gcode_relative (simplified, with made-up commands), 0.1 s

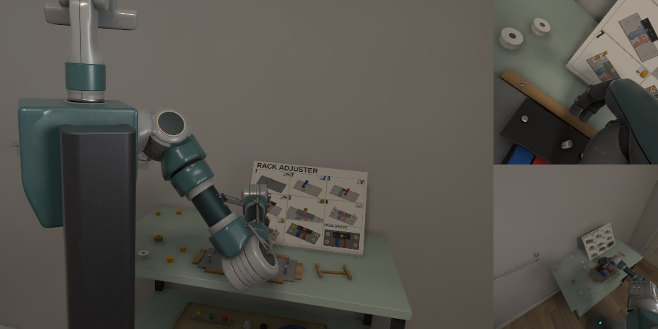R 246 -516 917, 0 1 -100, 80 -60 -1, 61, tips 15 8 125, 23 84 125, 6 85 126, -10 42 58, -22 41 52. Base. Camera -828 109 1478, 85 -47 -23, -47 -88 7

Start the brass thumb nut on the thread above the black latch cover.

G91 G1 X16.1 Y16.0 Z6.8 A2.1 B-1.5 C2.3 S67.5
M100 (ring) 0.0 -0.2 2.2
M100 (little) 0.4 -0.5 1.1
